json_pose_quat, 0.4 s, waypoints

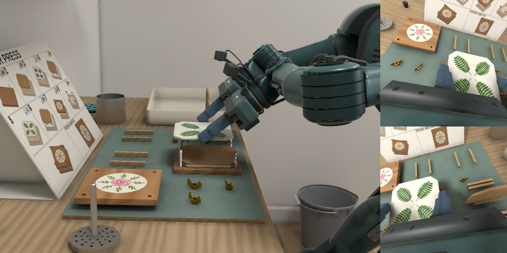R 494 -74 97, 71 -1 -70, -1 -100 1, 0. L 495 76 97, 76 1 -65, 1 -100 -1, 0. Base. Camera 530 1041 392, 0 -96 -27, -100 0 2
{"right": {"position": [0.494, -0.074, 0.097], "rotation": [0.006, 0.922, -0.003, 0.387], "gripper": 0.000}, "left": {"position": [0.495, 0.076, 0.097], "rotation": [0.004, -0.907, -0.002, -0.421], "gripper": 0.000}, "base": [0.000, 0.000, 0.000]}

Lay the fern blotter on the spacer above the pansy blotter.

{"right": {"position": [0.484, -0.070, 0.083], "rotation": [0.000, 0.922, 0.000, 0.387]}, "left": {"position": [0.485, 0.076, 0.083], "rotation": [0.000, -0.909, 0.001, -0.417]}}
